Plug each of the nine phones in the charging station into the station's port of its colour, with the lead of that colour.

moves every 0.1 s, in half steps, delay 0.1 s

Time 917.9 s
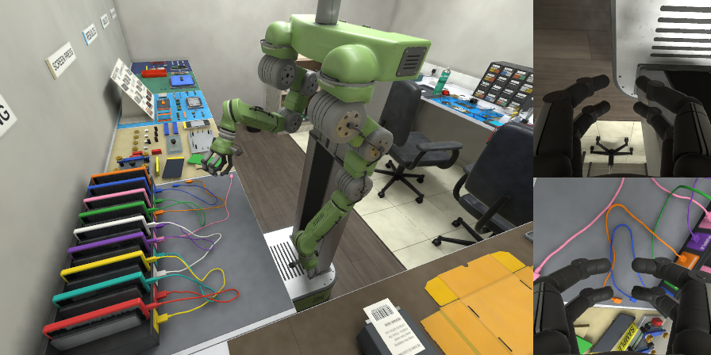C538 R457646430470589466444455430020t519481631i518518631m482518630r482482631e529619498 L562758397525596509465500594030t518523647i518477647m482477647r482523647e580630404

R544538558529564466500
R532538545525562463500
R519534531519558463500
R508526518513544472500
R502516509507528481500
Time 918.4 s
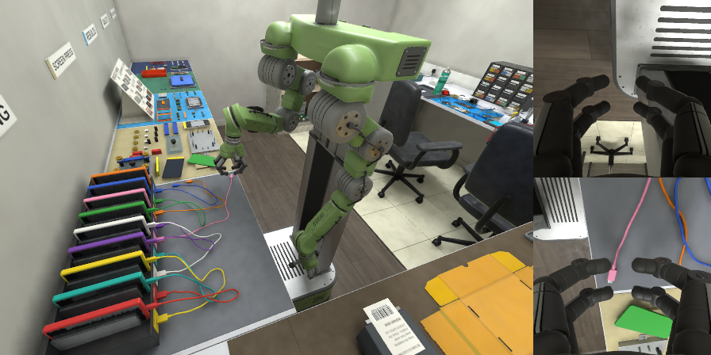C538 R468656445490600500405491469020t519481631i518518631m482518630r482482631e526617497 L562758397525596509465500594030t518523647i518477647m482477647r482523647e580630404

R501508502502514490500
hold
hold
hold
hold
hold
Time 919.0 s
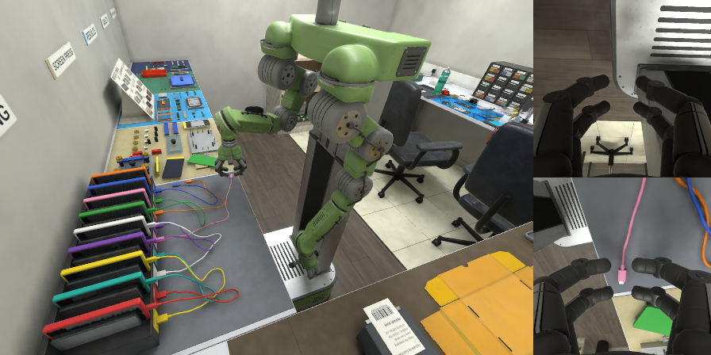C538 R469658446499600504402500482020t519481631i518518631m482518630r482482631e524615494 L562758397525596509465500594030t518523647i518477647m482477647r482523647e580630404

R496500499
hold
hold
hold
R500516500500506500500
R500532502502510500500
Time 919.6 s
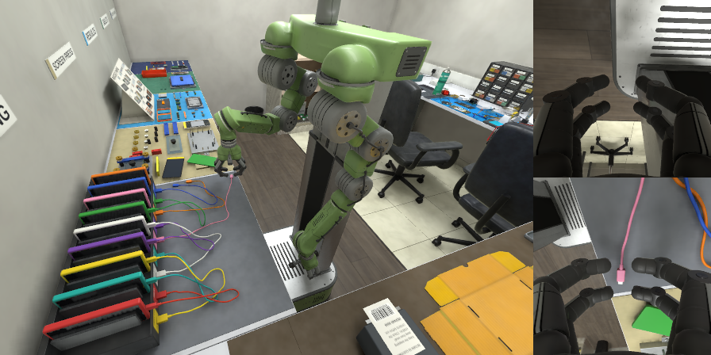C538 R469659446499600504402500482020t519481631i518518631m482518630r482482631e524616494 L562758397525596509465500594030t518523647i518477647m482477647r482523647e580630404

R500542502500510500500
R498542500500510500500
R498534500
R500520500
R500508500
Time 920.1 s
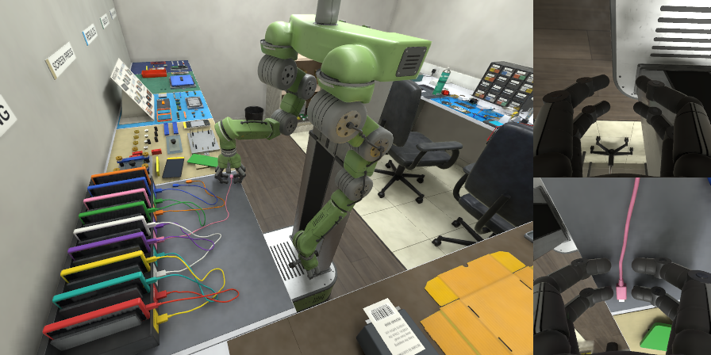C538 R468669446500600505401500490020t519481631i518518631m482518630r482482631e524620494 L562758397525596509465500594030t518523647i518477647m482477647r482523647e580630404

R500502500
hold
Rt500501500
Rt500502500i500498500m500497500r500503500
Rt500505500i500495500m500495500r500505500
Rr500505500
Rt500504500i500495500m500495500r500505500
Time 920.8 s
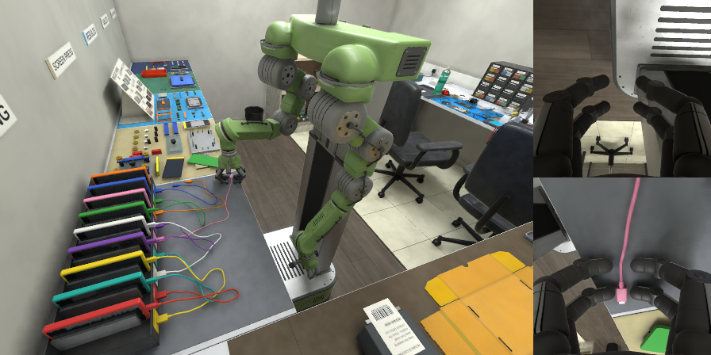C538 R468669446500600504401500490015t519484630i518516630m482515630r482485631e524621494 L562758397525596509465500594030t518523647i518477647m482477647r482523647e580630404

Rt500503500i500495500m500495500r500505500
Rt500503500m500500501r500501499
Rt500503500i500495500m500501499r500500499
Rt500503500i500495500m500501499
Rt500504500
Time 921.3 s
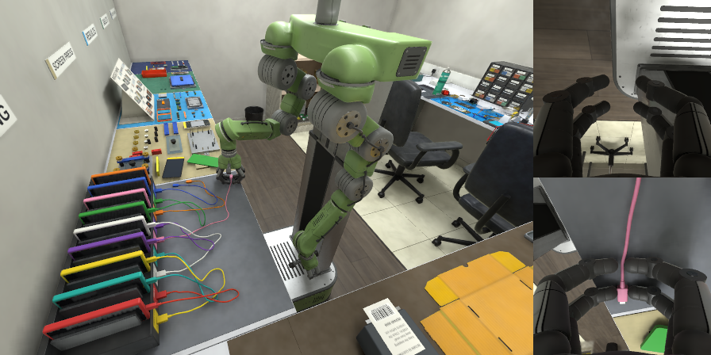C538 R468669446500600505401500490004t519489630i518509630m482514631r482486631e524620494 L562758397525596509465500594030t518523647i518477647m482477647r482523647e580630404

Ri500495500
Rt500504500i500495500
Rt500504500
Ri500495500
Rt500500499i500498499
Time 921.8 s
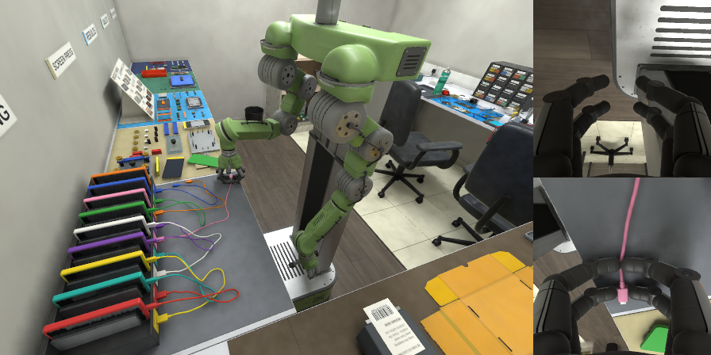C538 R468669446500600504401500490000t519492631i518506631m482514631r482486631e524620494 L562758397525596509465500594030t518523647i518477647m482477647r482523647e580630404

Rt500507494i500488492m500489494r500511494
Rt500514490i500479484m500479487r500521487
Rt500518486i500473477m500474481r500526481
Ri500474478m500475482
hold
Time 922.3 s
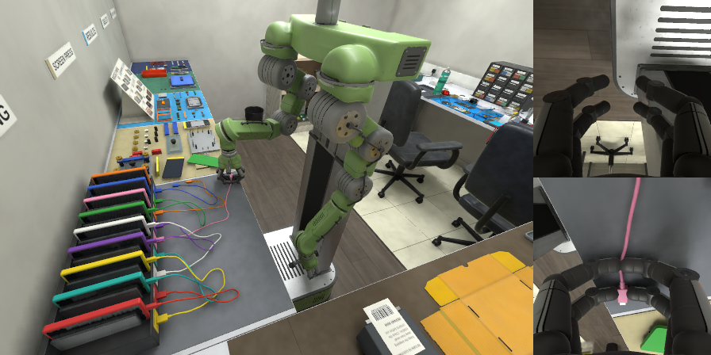C538 R468669446500600504401500490000t519493630i518505630m482512629r482488630e524621494 L562758397525596509465500594030t518523647i518477647m482477647r482523647e580630404

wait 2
Rt499517487
R500496500
R500484500
R497466497500498502500m500475483
R490448491499494506500
R477438478495482513500
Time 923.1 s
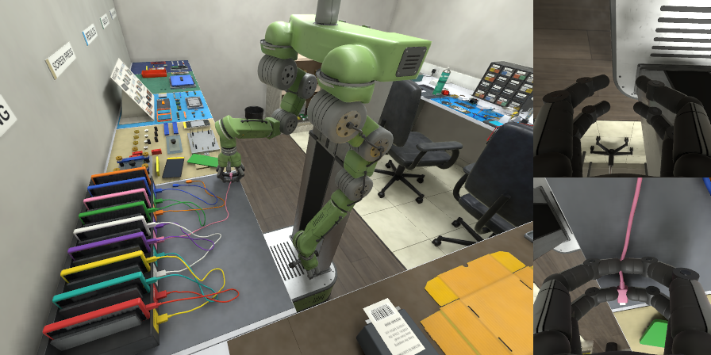C538 R468665446499600504401499489000t519493630i518505630m482512629r482488630e524619494 L562758397525596509465500594030t518523647i518477647m482477647r482523647e580630404

R460440461492466525500
R446446450488454534500
R440450444481450537500i500474479
R438456442477448536500
R443464445475446537500
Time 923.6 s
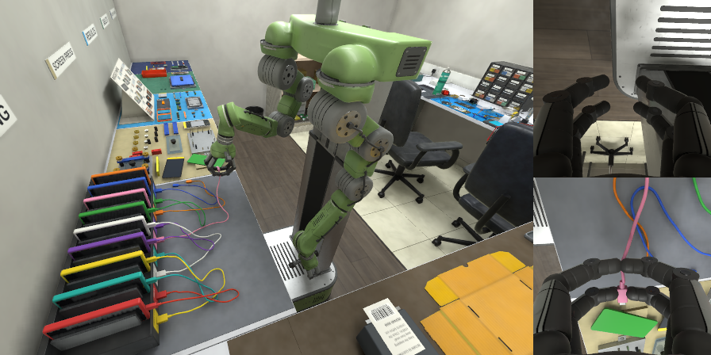C538 R456650435476597490412474460000t519493630i518505630m482512629r482488630e520622491 L562758397525596509465500594030t518523647i518477647m482477647r482523647e580630404

R449472448473444537500m500475482
R450480451469444534500r500526481
R452490451466444531500
R454504452464444530500
R454516454464444528500
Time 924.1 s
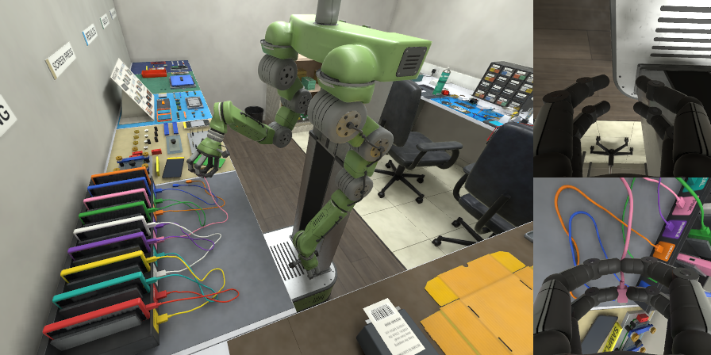C538 R442643420464578450454438436000t519493630i518505630m482512629r482488630e519633488 L562758397525596509465500594030t518523647i518477647m482477647r482523647e580630404

R455524456463444526500
R459522457458448521500
R465514458454452511500
R471504458454456503500
R477496459453460497500
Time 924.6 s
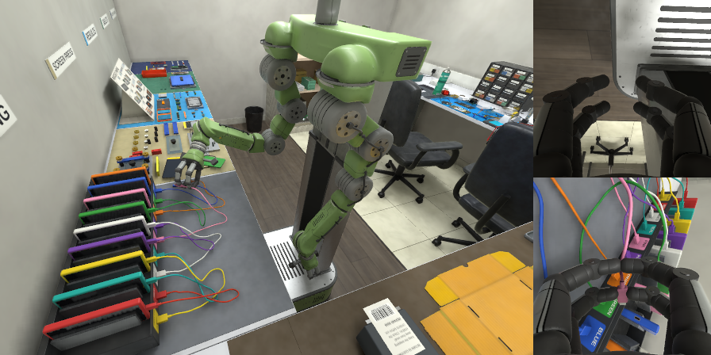C538 R431646406485547413499412453000t518493630i518505630m482512629r482488630e511640483 L562758397525596509465500594030t518523647i518477647m482477647r482523647e581630404

R479492460454462493500
R478490462457464490500
R476488463464468489500
R471490468472476489500
R471494476483486492500
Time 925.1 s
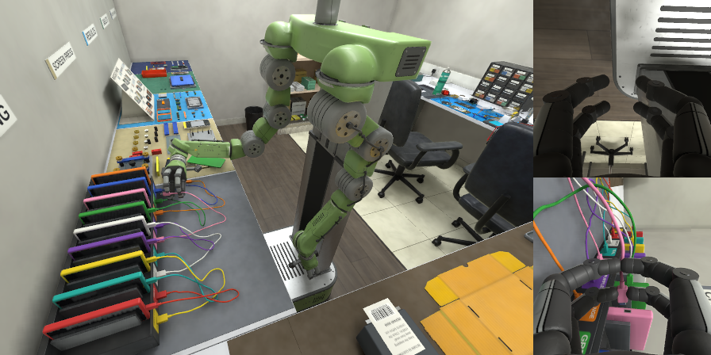C538 R426643395520508402503400492000t518493630i518505630m482512629r482488630e488639477 L562758397525596509465500594030t518523647i518477647m482477647r482523647e580630404

R481498487
R491498494
R498498500500500500500
R500498500
hold
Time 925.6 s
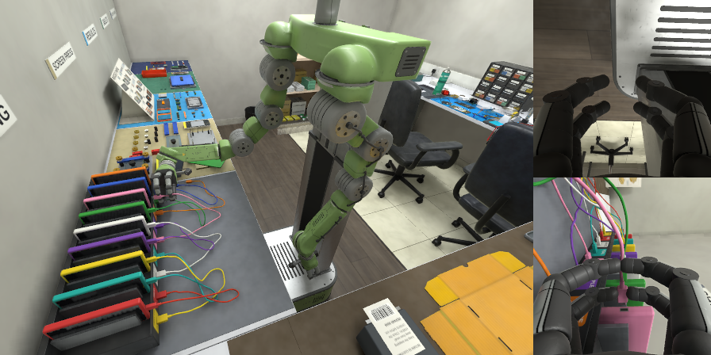C538 R421642391526500404499400500000t518493630i518505630m482512629r482488630e478636473 L562758397525596509465500594030t518523647i518477647m482477647r482523647e580630404

hold
hold
hold
R503498503
hold
R504498501
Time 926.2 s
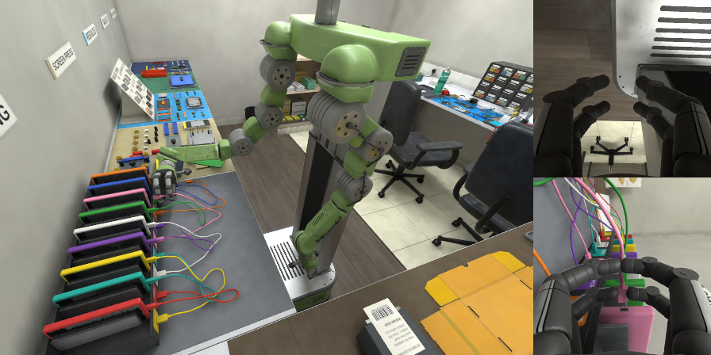C538 R421642391526500403499400500000t518493630i518505630m482512629r482488630e478636473 L562758397525596509465500594030t518523647i518477647m482477647r482523647e580630404

hold
hold
R498498500
R494498499
R494498499
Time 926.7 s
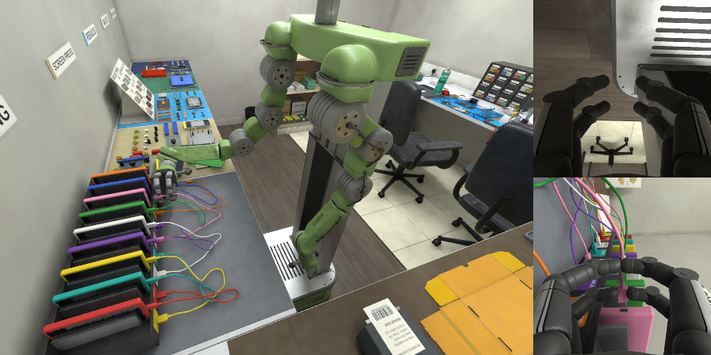C538 R421642391526500403499400500000t518493630i518505630m482512629r482488630e478636473 L562758397525596509465500594030t518523647i518477647m482477647r482523647e580630404

R496498499
R498498500
hold
hold
hold
Re496508499
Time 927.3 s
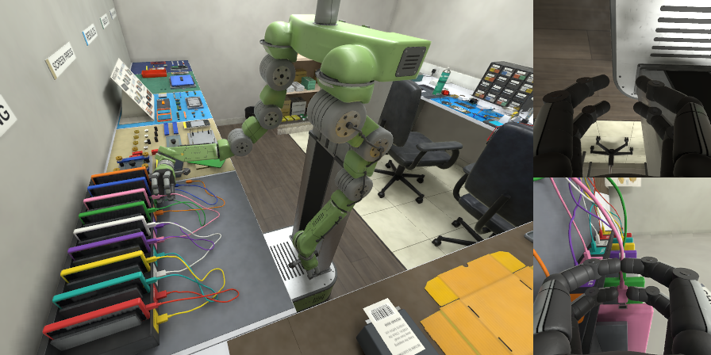C538 R420642391526500403499400500000t518493630i518505630m482512629r482488630e477635473 L562758397525596509465500594030t518523647i518477647m482477647r482523647e580630404

R498498501
R494498499
R494500499
R492500498
R492498498
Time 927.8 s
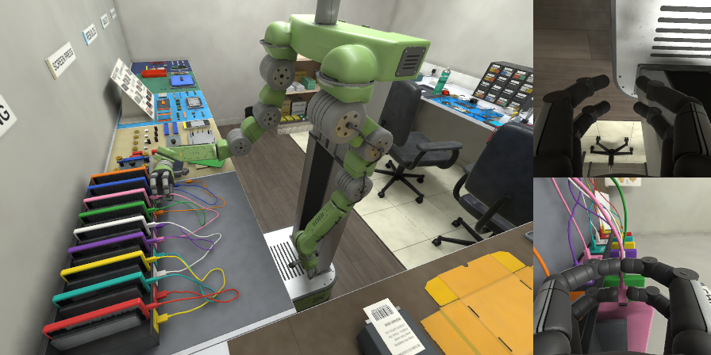C538 R418642391526500404499400500000t518493630i518505630m482512629r482488630e476635473 L562758397525596509465500594030t518523647i518477647m482477647r482523647e581630404

R491498496
R489498495500500500500
R489498495
R487498495
R485498494
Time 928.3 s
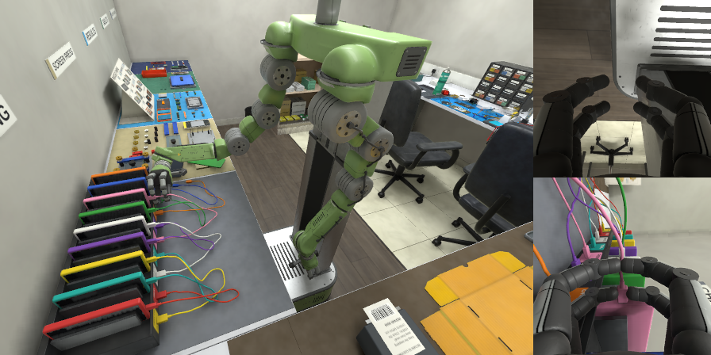C538 R417642390526500404499400500000t518493630i518505630m482512629r482488630e473634472 L562758397525596509465500594030t518523647i518477647m482477647r482523647e581630404

R485498494
hold
hold
R490498498
R494498499
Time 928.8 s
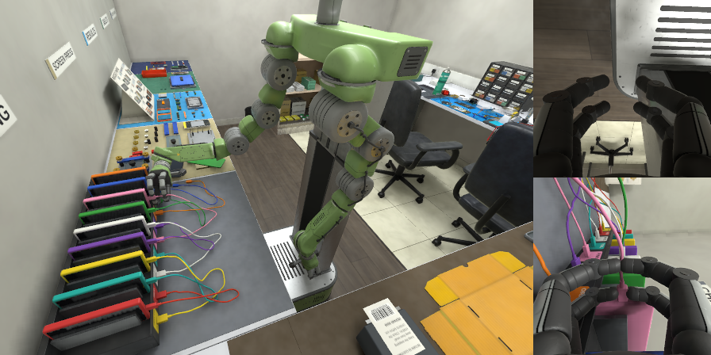C538 R416642390526500404500400500000t518493630i518505630m482512629r482488630e472634472 L563758397525596509465500594030t518523647i518477647m482477647r482523647e581630404

R498498500
R500498500
R500498500
hold
R500498500
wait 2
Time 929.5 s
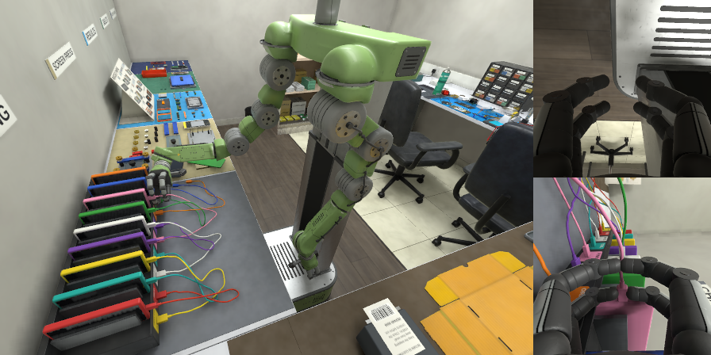C538 R416642390526500404499400500000t518493630i518505630m482512629r482488630e473634472 L562758397525596509465500594030t518523647i518477647m482477647r482523647e580630404

Rt500511491i500482486m500481488r500520487
R502498500t500499497i500499496m500495497r500506496
Rt500490500i500511500m500505501r500496500
Rt500489500i500514500m500507501r500494500
Rt500489502i500514502m500507502r500493501
Rt500496501i500507501m500504501
Rm500501500r500499500
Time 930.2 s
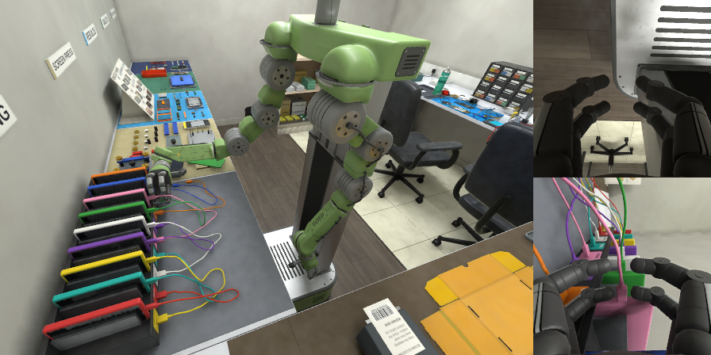C538 R416642390526500404499400500021t519481631i518518630m482518631r482482630e473634472 L562758397525596509465500594030t518523647i518477647m482477647r482523647e581630404

Rt500501500i500499500
Rt500501500i500499500r500501500
hold
R504498501
R503498503
R502500509
R498498516
R494494523504500501500
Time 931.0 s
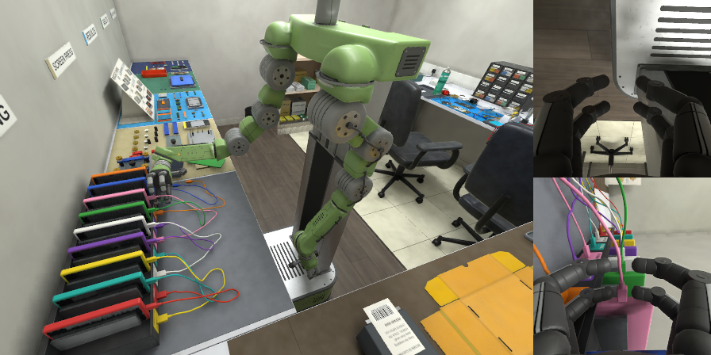C538 R417642391526500404499400500020t519482631i518518630m482518631r482482630e474634472 L562758397525596509465500594030t518523647i518477647m482477647r482523647e581630404

R495490530510498502500
R496482526519498505500
R498476518529500509500
R499468512535500510500
R500464508538500511500
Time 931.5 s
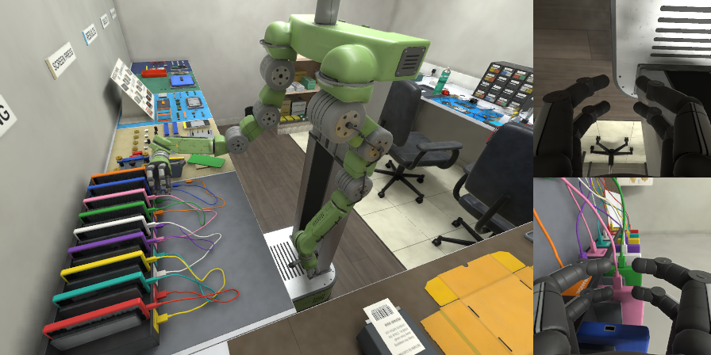C538 R415639397526514405503401486020t519482631i518518630m482518631r482482630e473633474 L562758397525596509465500594030t518523647i518477647m482477647r482523647e581630404

R501466504538498511500
R501470504533498508500
R499476504525500506500
R500484502516500504500
R501492502508500502500
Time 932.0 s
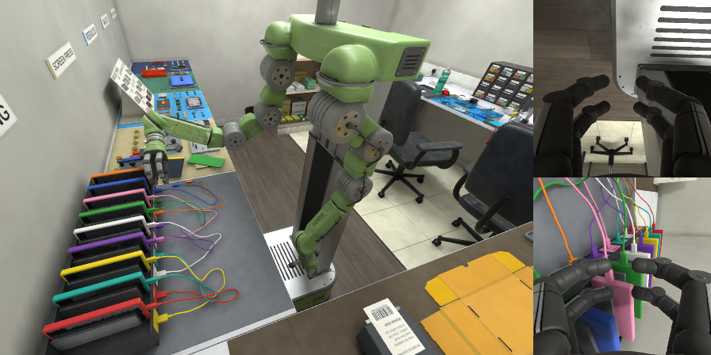C538 R415632399524545414511411456020t519482631i518518630m482518631r482482630e470628472 L562758397525596509465500594030t518523647i518477647m482477647r482523647e581630404

hold
R502498500
hold
R501500502
R503502511505500503500
R505504522513502505500
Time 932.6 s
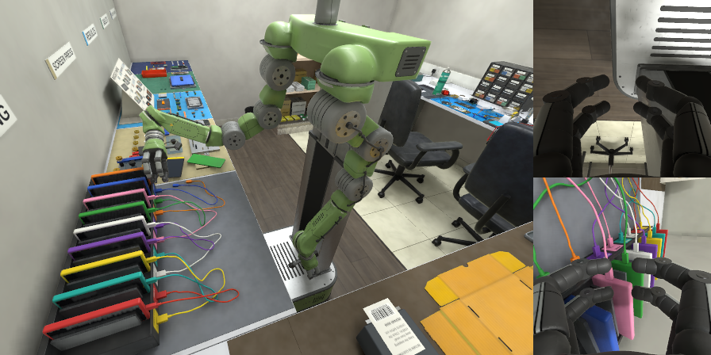C538 R415631399524549416512413453020t519482631i518518630m482518631r482482630e470627472 L562758397525596509465500594030t518523647i518477647m482477647r482523647e581630404

R507508541525504508500
R507514557536504511500
R509516564542506512500
R509514564544506513500
R507514564545506511500
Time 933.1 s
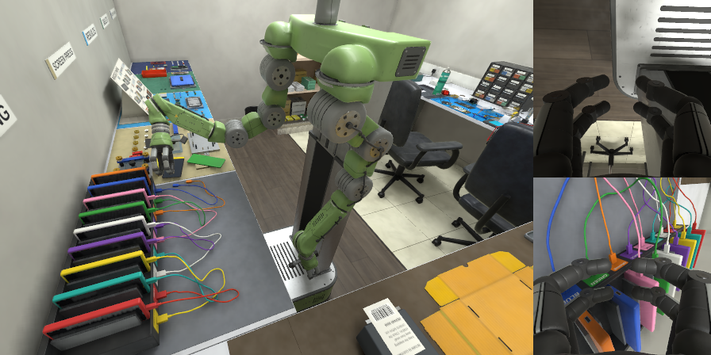C538 R416635413514572432516431430020t519482631i518518630m482518631r482482630e473625473 L562758397525596509465500594030t518523647i518477647m482477647r482523647e581630404

R506514561545506511500
R507514555547506511500
R507516549547508509500
R506526543545508509500
R506540536543508508500
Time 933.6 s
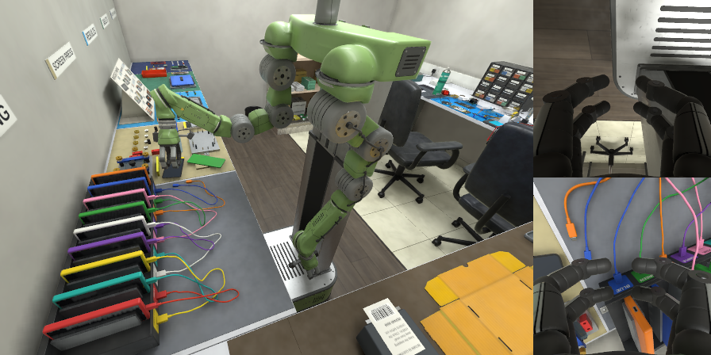C538 R417640429502594467516467407020t519482631i518518630m482518631r482482630e479618472 L562758397525596509465500594030t518523647i518477647m482477647r482523647e581630404

R505560524541506508500e522512487
R503576515535506507500
R502568509526504504500e514522491
R501544504516502504500e510510494
R501522502508502502500e505506497
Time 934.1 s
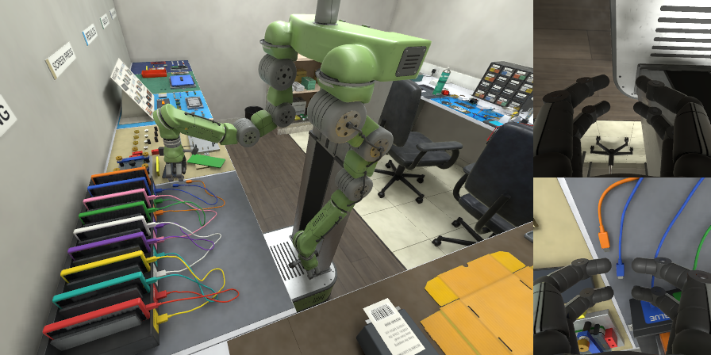C538 R417657435497600497512498401020t519482631i518518630m482518631r482482630e483621469 L562758397525596510465500594030t518523647i518477647m482477647r482523647e580630404

Re500504498
hold
hold
R500504500501500494500
R502508500501500486500e485476494 Le502500500
R500514500502500476500
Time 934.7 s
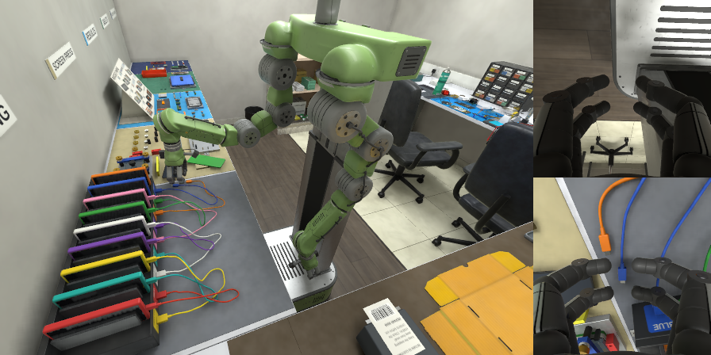C538 R417659435498600500511500401020t519482631i518518630m482518631r482482630e483621468 L562758397525596509465500594030t518523647i518477647m482477647r482523647e580630403

R500522500503500470500
R502528500502500474500
R502530500502500484500
R501524502500500492500
R501516502
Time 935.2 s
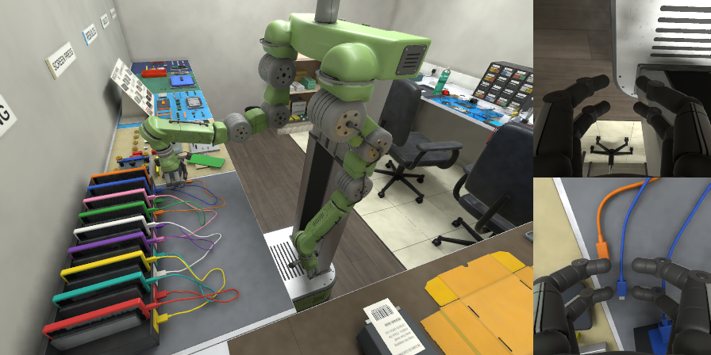C538 R418665435519598502511500401020t519482631i518518630m482518631r482482630e475615466 L562758397525596510465500594030t518523647i518477647m482477647r482523647e581630404

R504508501
R502502500
hold
hold
Rt500503500i500498500m500497500r500503500
Rt500505500i500495500m500495500r500505500
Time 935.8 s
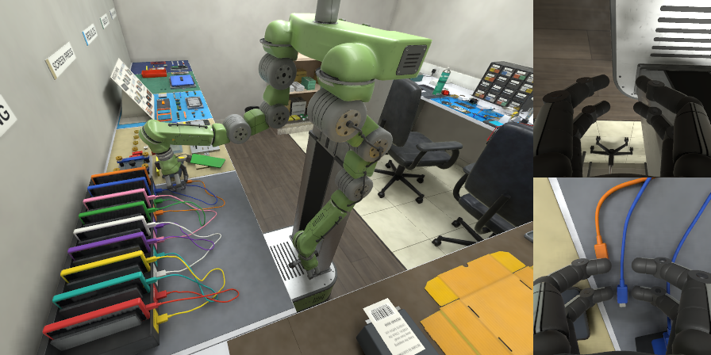C538 R418668435521598502511500401020t519482631i518518630m482518631r482482630e475616466 L562758397525596509465500594030t518523647i518477647m482477647r482523647e581630404

hold
Rt500504500i500495500m500495500r500505500
Rt500503500i500495500m500495500r500505500
Rt500503500i500495500m500499500r500501500
Rt500504500i500495501r500499500
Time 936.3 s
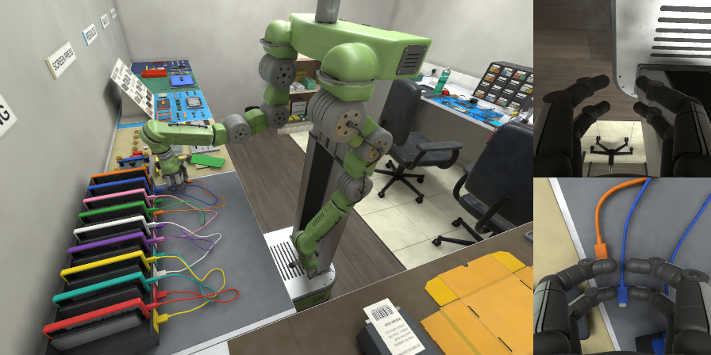C538 R418668435520598502511500401007t519488631i518511630m482513631r482487631e475616466 L562758397525596509465500594030t518523647i518477647m482477647r482523647e581630404

Ri500495500m500500499
Rt500504500i500495500
Rt500504500i500494500
Rt500504500i500495500
Rt500505499i500494499
Rt500505499
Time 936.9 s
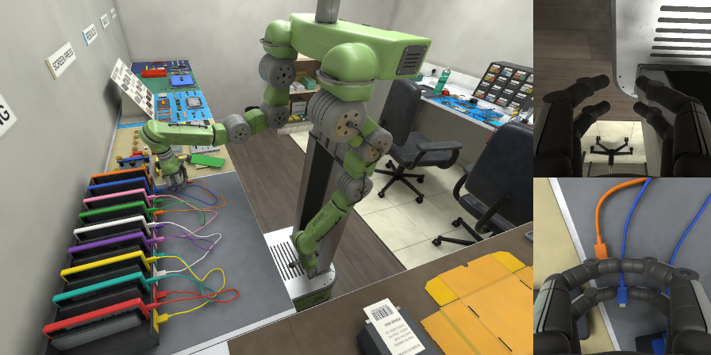C538 R418668435520598502511500401000t519493632i518505632m482514631r482486631e475616466 L562758397525596509465500594030t518523647i518477647m482477647r482523647e581630404

Rt500506498
Rt500506498
Rt500506495i500490493m500493497r500508496
Rt500512490i500480486m500484491r500517490
Rt500518484i500472476m500476483r500525482
Rt500519484i500471474m500474481r500526481
R500498500
R498494500500498500500
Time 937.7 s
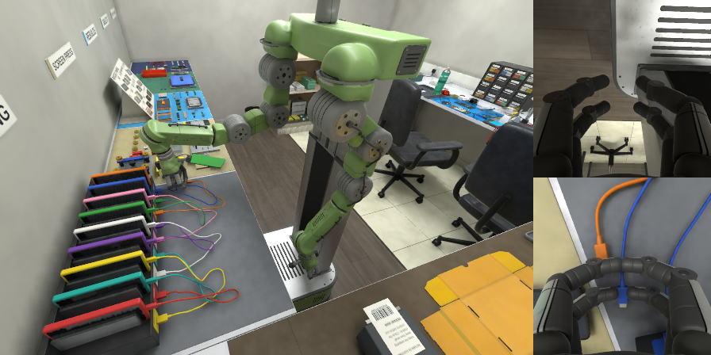C538 R418668435521598502511500401000t519495632i518505632m482512630r482488630e475616466 L562758397525596509465500594030t518523647i518477647m482477647r482523647e581630404

R492490498
R482490498500496500500e483484494
R476496498500494500500e479482493
R480504499502494500500e483488494
R488508499e489496495
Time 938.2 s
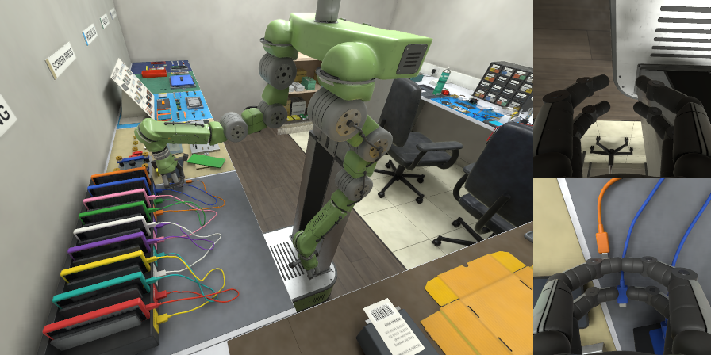C538 R415666435521598503514500401000t519495632i518505632m482512630r482488630e471613465 L562758397525596509465500594030t518523647i518477647m482477647r482523647e580630403

R494506499500498502500e496500499
R498500500
hold
hold
R500500500500500502500i500471475
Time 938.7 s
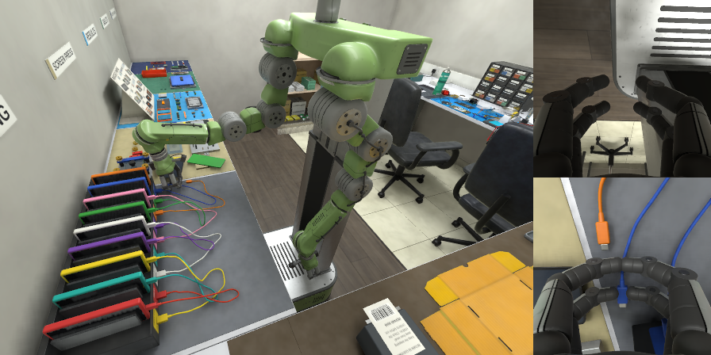C538 R413667435520598503517500401000t519495632i518505632m482512630r482488630e470612464 L562758397525596509465500594030t518523647i518477647m482477647r482523647e580630403

R500502500499500506500t500512489i500479483m500480487r500520487
R502502500499502512500t500500495i500496493m500493495r500507495
R502504500498502518500t500491498i500509498m500502500r500498500
R502506500497500522500t499490499i500511499m500504500r500496500
R502506500497500522500t500492502m500505501r500496501
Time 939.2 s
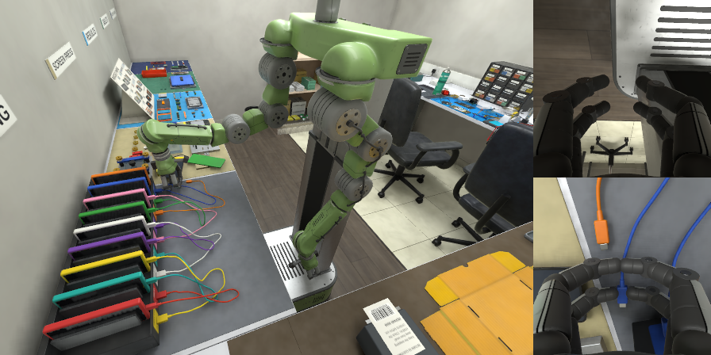C538 R413668435511599502516500401000t519492629i518506629m482512630r482487630e475616466 L562758397525596509465500594030t518523647i518477647m482477647r482523647e580630403

R504504501498500518500t500496501r500497501
R504502499499500512500m500504501r500499500
R502502499
R502502500500500502500
R500500500m500502501
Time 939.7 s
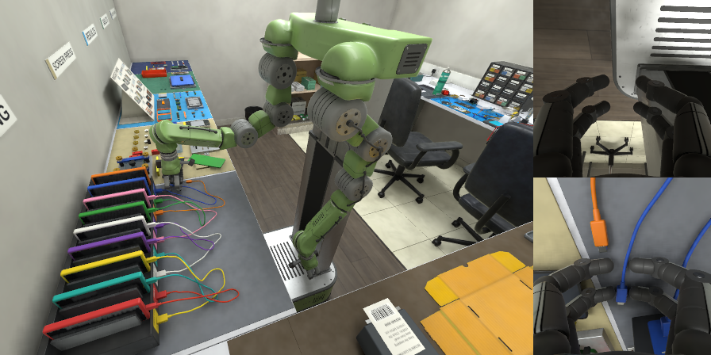C538 R412669435498600500516500401015t519484630i518516630m482516630r482484630e482622468 L562758397525596509465500594030t518523647i518477647m482477647r482523647e580630403

hold
Rt500503500i500498500m500499500r500502500
Rt500505500i500495500m500495500r500505500
hold
Rt500504500i500495500m500495500r500505500
